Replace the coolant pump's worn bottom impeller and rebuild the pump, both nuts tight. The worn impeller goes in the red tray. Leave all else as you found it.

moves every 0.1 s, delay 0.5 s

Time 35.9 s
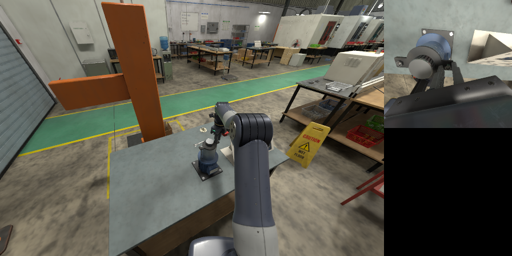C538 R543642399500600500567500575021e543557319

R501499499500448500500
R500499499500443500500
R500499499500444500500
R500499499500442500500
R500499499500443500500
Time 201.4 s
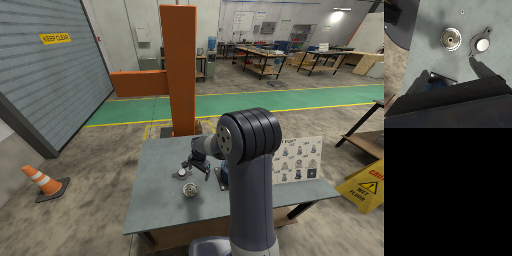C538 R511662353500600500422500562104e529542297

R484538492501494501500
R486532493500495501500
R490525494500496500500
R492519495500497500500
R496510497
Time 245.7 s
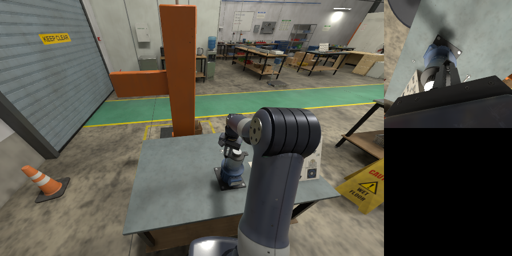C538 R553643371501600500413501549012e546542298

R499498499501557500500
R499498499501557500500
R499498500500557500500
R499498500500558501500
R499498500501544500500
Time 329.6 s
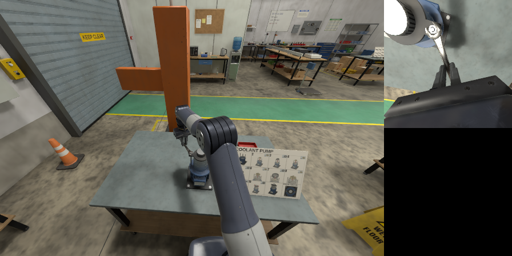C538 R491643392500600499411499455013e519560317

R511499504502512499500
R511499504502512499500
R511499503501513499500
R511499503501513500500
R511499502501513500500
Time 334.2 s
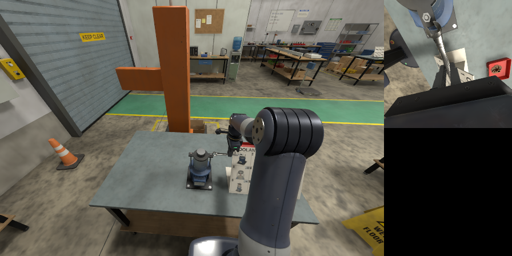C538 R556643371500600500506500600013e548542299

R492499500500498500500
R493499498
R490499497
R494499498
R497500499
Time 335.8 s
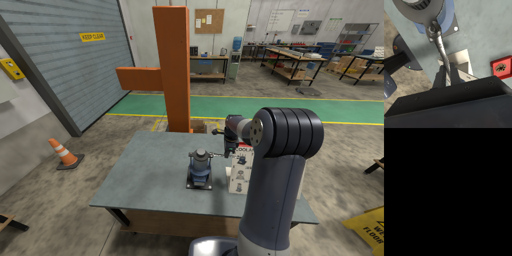C538 R551643369500600500513500599013e546541296

R491498487499519501500
R492498489500516501500
R492499490500514501500
R493499491499513501500
R493498492499513501500
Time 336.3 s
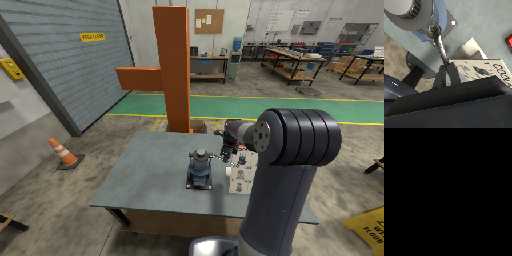C538 R548643360501600501555499583013e545538290

R492498492499513501500
R492499492499512501500
R492499492499512501500
R491499493499513501500
R491499493499513501500
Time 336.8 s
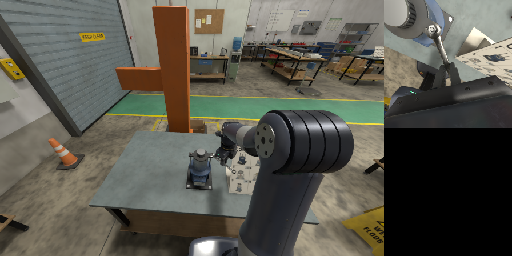C538 R544643356501600501576499565013e543536286

R491499493499512501500
R491499494499512501500
R493499495
R496499496500504501500
hold
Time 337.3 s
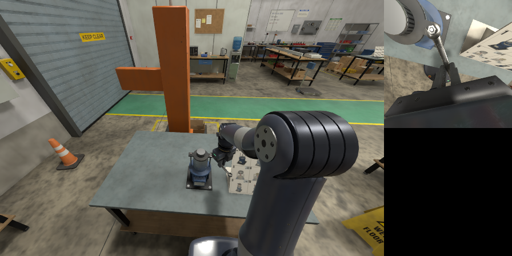C538 R541643353501600501588499547013e542535284

hold
R496499497499503502500
R495499496499505502500
R495499496499506501500
R495499496499506501500
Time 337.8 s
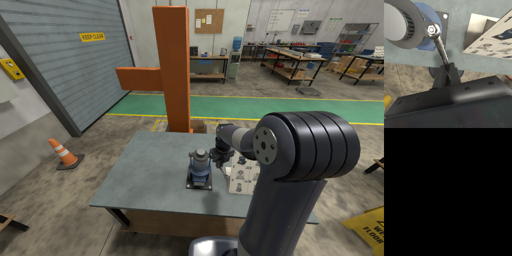C538 R538643352501600501594498535013e541535283

R495499496499506501500
R495499497499506501500
R496499497
hold
hold
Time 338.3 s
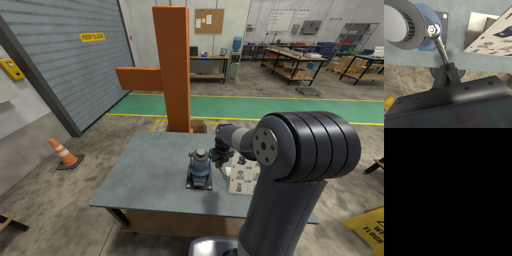C538 R537643351501600501595499531013e541535283

R500499498500498501500
R502498499500495501500
R505498497499495501500
R507499495500496500500
R509499491500497500500
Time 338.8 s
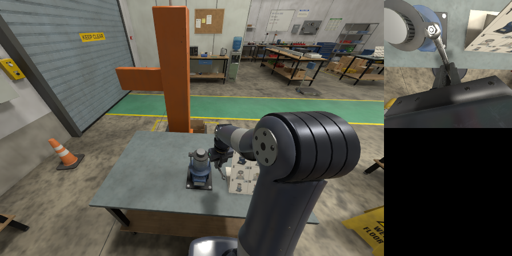C538 R537643351501600500596499527013e541535283

R509495490
R508481492500499500500
R506468499500497499500
R505468520500489500500
R505476542500480500500
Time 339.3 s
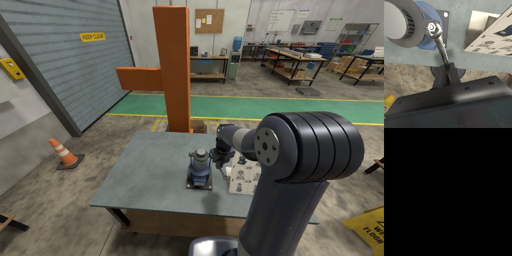C538 R538643350500600500594500533013e542535282

R505484554499476500500
R504489557500475500500
R504493558501474500500
R504496557501474500500
R504507556501475500500
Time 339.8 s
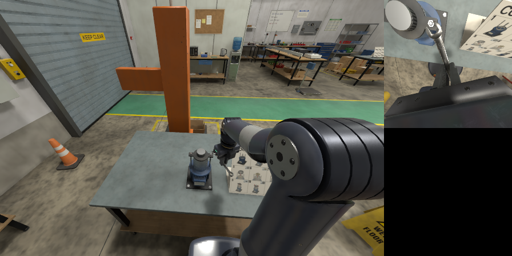C538 R542633349500600500592500538013e543533277

R503520550501477500500
R503533543501481500500
R502543535501484500500
R502550529501486500500
R502551524501489500500
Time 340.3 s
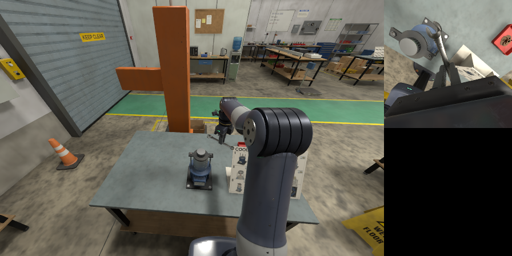C538 R544626382500600499561500579013e543544302

R502554522501490500500
R501553521501490500500
R501553521501490500500
R501554521501490500500
R502552521501491500500
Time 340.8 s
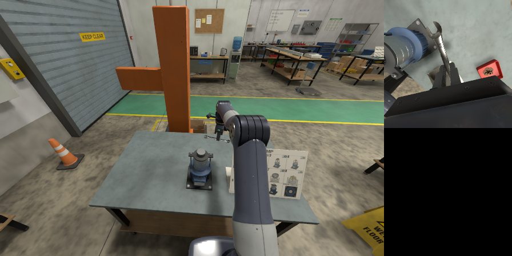C538 R546645405500600499529500596013e544563324

R502553520500491500500
R501548514501494501500
R500542507501497501500
R500531502501498500500
R500523500
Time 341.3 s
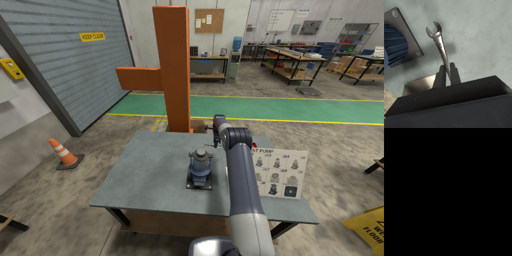C538 R546675417500600500510500599013e544587338

R500512500
R501508499
hold
hold
R500500498500500500518
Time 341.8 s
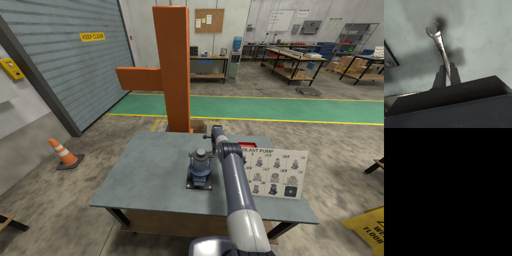C538 R547700424500600500499500600013e545612345

R500499498
hold
hold
hold
R501484499500500500520
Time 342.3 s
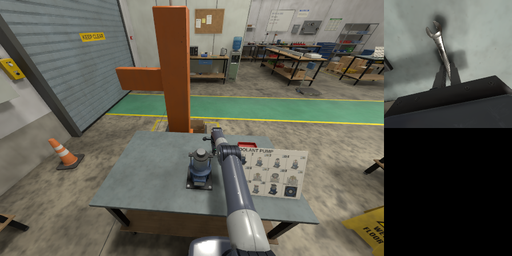C538 R547704425500600500499500600013e545616345

R501468499
R500455497
R499448494
R498444490
R498445487
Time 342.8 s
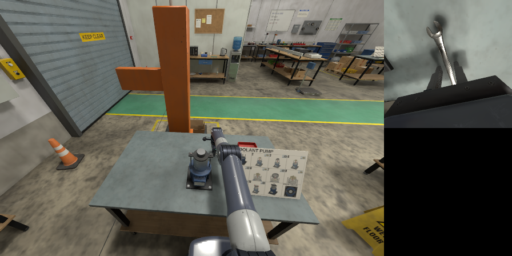C538 R547704424500600500499500600031e545615345

R498450487
R499457489
R499466491
R499477494
R500487496
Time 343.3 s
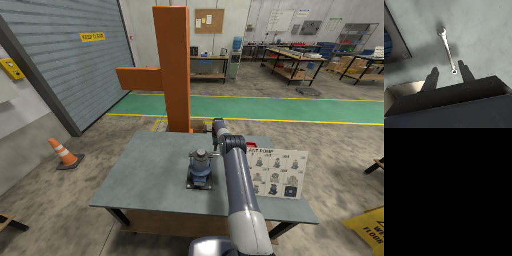C538 R546680422500600500499500600051e544595341

hold
hold
hold
hold
hold
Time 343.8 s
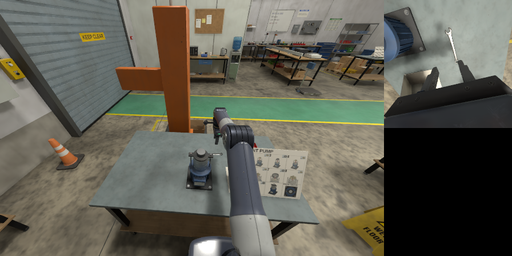C538 R545659417500600500499500600051e544579335

hold
hold
hold
hold
hold
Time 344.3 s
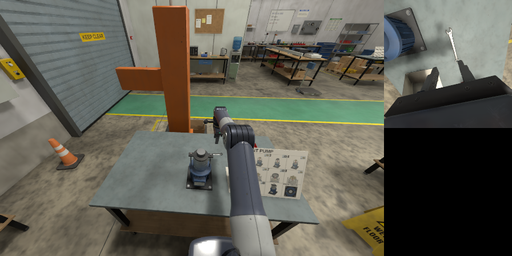C538 R545658417500600500499500600051e544579335

hold
hold
hold
hold
hold
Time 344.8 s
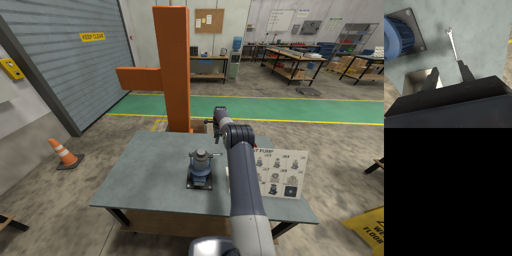C538 R545658417500600500499500600051e544579335

done
